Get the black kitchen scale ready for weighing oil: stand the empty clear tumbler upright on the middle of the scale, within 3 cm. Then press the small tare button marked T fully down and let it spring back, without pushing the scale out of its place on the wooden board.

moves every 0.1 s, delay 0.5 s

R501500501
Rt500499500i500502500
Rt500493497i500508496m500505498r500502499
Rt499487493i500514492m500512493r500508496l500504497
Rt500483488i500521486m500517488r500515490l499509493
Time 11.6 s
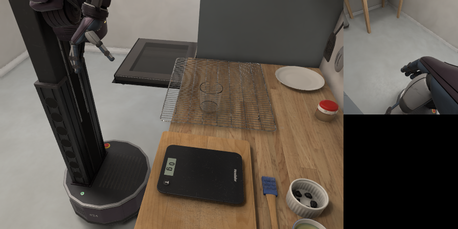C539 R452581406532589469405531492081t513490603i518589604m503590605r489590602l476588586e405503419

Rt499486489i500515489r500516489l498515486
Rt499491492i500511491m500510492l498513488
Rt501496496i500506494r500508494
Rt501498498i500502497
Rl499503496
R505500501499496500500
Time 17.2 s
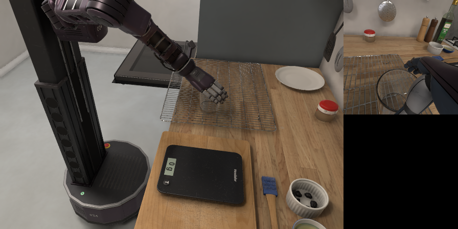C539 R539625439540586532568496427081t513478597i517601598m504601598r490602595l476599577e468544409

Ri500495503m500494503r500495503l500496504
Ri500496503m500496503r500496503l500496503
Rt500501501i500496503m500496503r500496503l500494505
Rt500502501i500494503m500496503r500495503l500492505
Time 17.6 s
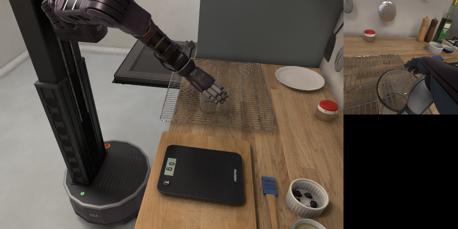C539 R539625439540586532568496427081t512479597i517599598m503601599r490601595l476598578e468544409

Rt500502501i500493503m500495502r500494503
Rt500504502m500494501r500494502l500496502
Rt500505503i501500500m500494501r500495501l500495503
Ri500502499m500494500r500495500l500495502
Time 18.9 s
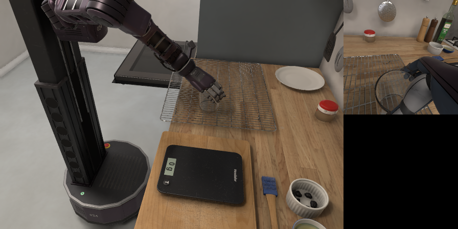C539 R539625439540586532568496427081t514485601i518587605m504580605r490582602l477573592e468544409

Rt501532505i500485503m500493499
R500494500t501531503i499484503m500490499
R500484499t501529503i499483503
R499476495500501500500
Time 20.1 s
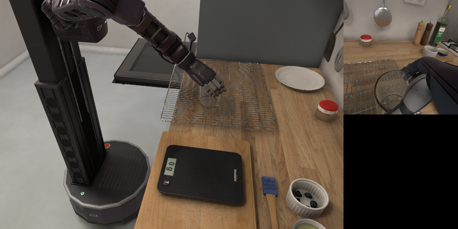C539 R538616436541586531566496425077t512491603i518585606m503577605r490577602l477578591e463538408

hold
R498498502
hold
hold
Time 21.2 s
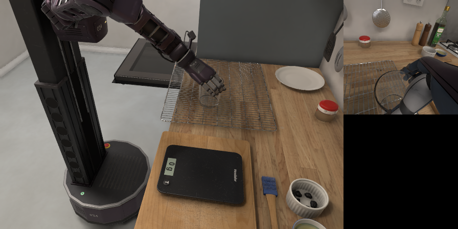C539 R538615435541586531566496425077t513491603i517585606m503577605r490577602l477578591e462537408

R489495446500512500500
R489497446499512500500
R489498446499512500500t501526503
R488498445499513500500
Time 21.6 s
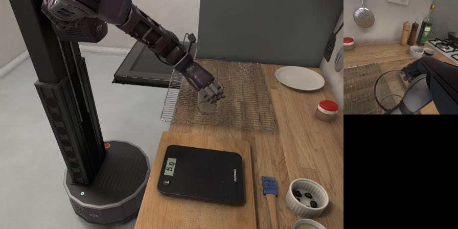C539 R535613420544586526557496418077t514491603i517585606m503576605r490577602l477578591e456536404

R488498446500513500500
R488499446500513500500
R489499448500512500500
R489503451499511500500
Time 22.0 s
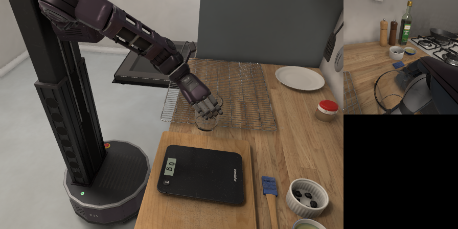C539 R531611396548586518542496409077t514491603i517585606m503576605r490577602l477578591e445537398

R492511463499507500500
R495518479
R497518492500501500500
R499512499t500526503m501490500
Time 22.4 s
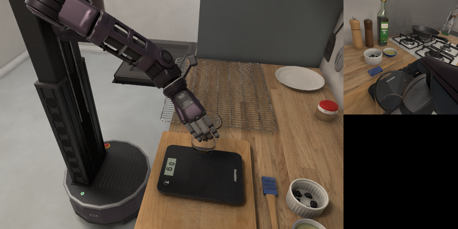C539 R527611377550586511528496404077t513491603i517585606m503576605r490577602l477578591e442538396

R499505501
hold
hold
hold
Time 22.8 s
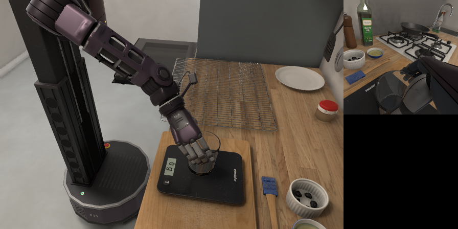C539 R525617363550586507520496402077t513491603i517585606m503576605r490577602l477578591e442542394

R499501502t501519503i499488502m500492499
Rt500506502i500496501m500497500
Rt500499500i500501500m500501500r500501500l500501500
R500500501t500498500i500503499m500503500r500504500l500503499
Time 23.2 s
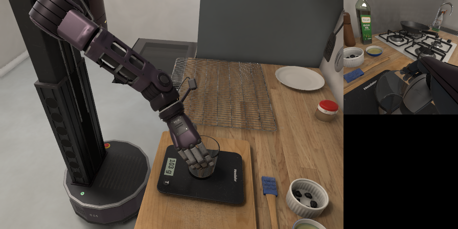C539 R524619363550586506520496402077t512491603i517585606m503577606r490577602l477578591e443545394

Rt500497499i500505498m500505500r500506500l500505498
R500499501t500492496i500516491m500520495r500520495l500517490
R500498501t502488492i500521486m500521493r500517495
R499496501t499490492r500514495l500511492
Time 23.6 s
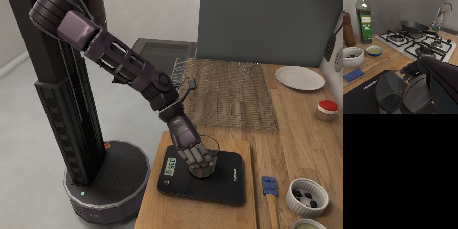C539 R524619363550586506520496402080t512489603i518585605m503577606r490577602l477578591e443545394

R494489500t498497497i500506495m500508496r500508496
R486483499500501500500t499502500i500496502m500503498l500504497
R473481494500504499500t501503502l499505496
R461485489500506499500t501501501
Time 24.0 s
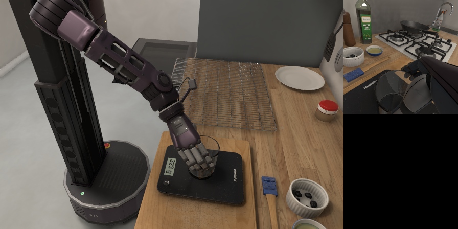C539 R524619363550586506520496402081t513480599i518599600m503594603r490594599l477592583e443545394

R452492485500508498500
R451497484500509498500e450512491
R457501487500509499500
R468501491500507499500
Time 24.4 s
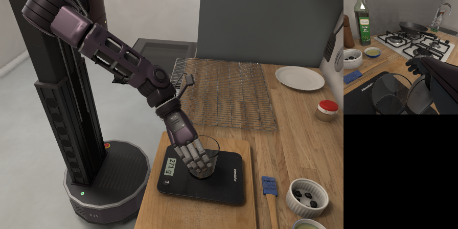C539 R521615362550586506519496402081t512477596i518604595m503602599r490601596l477595580e440543393

R482500495
hold
hold
hold
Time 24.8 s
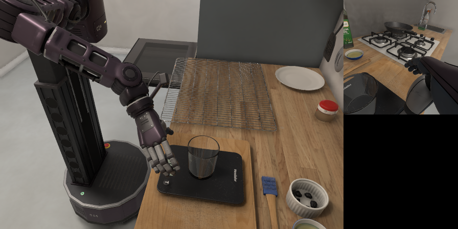C539 R502612355553585500507496400081t513477596i518601596m503602598r490602595l476599577e418546389

hold
hold
hold
hold
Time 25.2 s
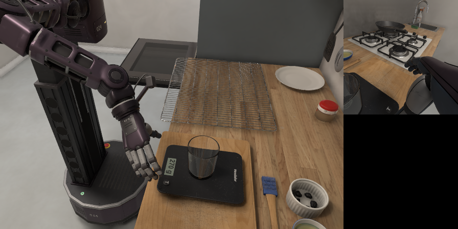C539 R497612354554584498503496400081t513477596i518601596m503602598r490602595l476599577e414545389

Rt504503501i500501500
Rt527519505i501506497m500505499r500502499
Rt548544499i503511492m500511497r499507496l498501499
Rt550568484i504515488m500522491r497513493l495501499
Rt525580468m500521489r496514491l492503497
Rt492571464i502508492m500513492r497513491l492504494
Rt478545477i501504496
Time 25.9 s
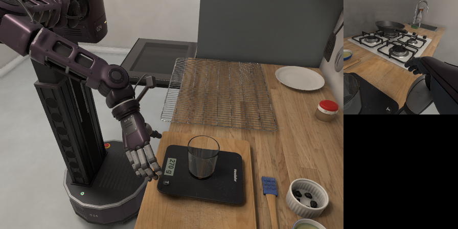C539 R497612354554584498503496400081t520481598i518603596m503603598r490602595l476599577e414545389

Rt482519491i500499501m500499501
Rt491499504i495481516m500485511r500493506l499500500
Rt493484511i492454525m500440515r502458519l501483511
Rt486471511i493432520m501416488r504423502l508449510
